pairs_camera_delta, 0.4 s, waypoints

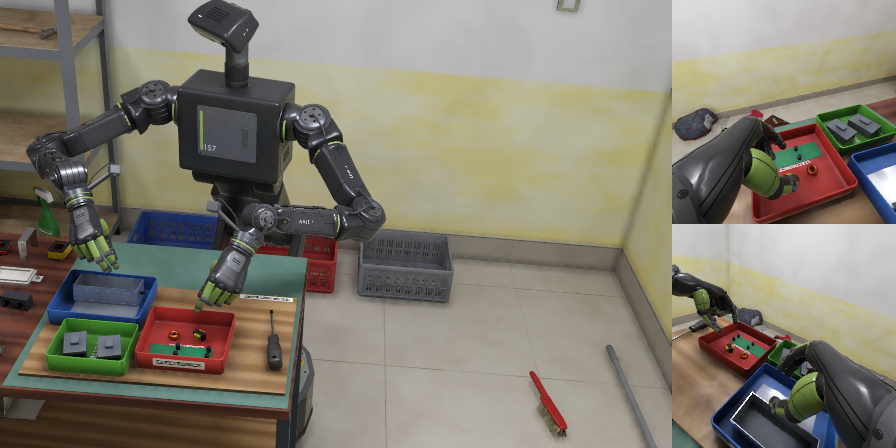R -509 84 1798, 37 85 38, 16 34 -93, 37, tips 15 21 124, 24 73 125, 6 73 125, -10 40 66, -21 39 60. L -297 167 1734, -59 72 36, 0 -45 90, 27, tips 15 -18 124, 15 -76 125, 7 -43 74, -10 -40 66, -22 -39 59. Base. Camera 1165, 7 -86 -51

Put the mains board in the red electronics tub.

R: position x=+0 y=+0 z=+0 thumb thumb_x=+0 thumb_y=-1 thumb_z=+0 index index_x=+0 index_y=+0 index_z=+0 middle middle_x=+0 middle_y=+0 middle_z=+0 ring ring_x=+0 ring_y=+0 ring_z=+0 little little_x=+0 little_y=+0 little_z=-1 | L: position x=+49 y=-54 z=+55 rotation rx=-4.3 ry=+2.3 rz=-2.5 grip=+1 thumb thumb_x=+0 thumb_y=+0 thumb_z=+0 index index_x=+0 index_y=+0 index_z=+0 middle middle_x=+0 middle_y=-1 middle_z=-1 ring ring_x=+0 ring_y=+0 ring_z=+0 little little_x=+0 little_y=+0 little_z=+0 | base forward=+0 left=+0 turn_left=+0.0
